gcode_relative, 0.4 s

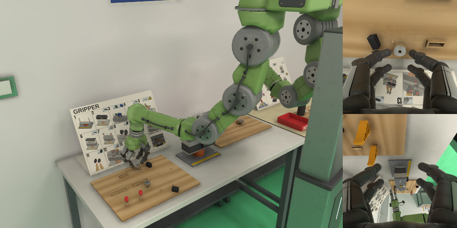R 416 -205 190, 6 45 -89, -99 13 0, 72, tips 19 -44 146, 18 44 146, -18 44 146, -18 -44 146. L 562 307 46, 21 -3 -98, 13 99 0, 34, tips 18 25 146, 18 -25 147, -18 -25 147, -18 25 147. Base. Camera -383 977 762, 67 -63 -40, -69 -72 -2

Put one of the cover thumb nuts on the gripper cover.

T1 G91 G1 X0.0 Y0.0 Z0.0 A0.0 B0.0 C0.0 S72.1
T2 G91 G1 X0.0 Y0.5 Z-8.0 A0.0 B0.0 C0.0 S6.4
T2 M100 (thumb) 0.0 -6.3 -2.6
T2 M100 (index) 0.0 10.8 -4.4
T2 M100 (middle) 0.0 11.0 -3.8
T2 M100 (ring) 0.0 -10.3 -3.8
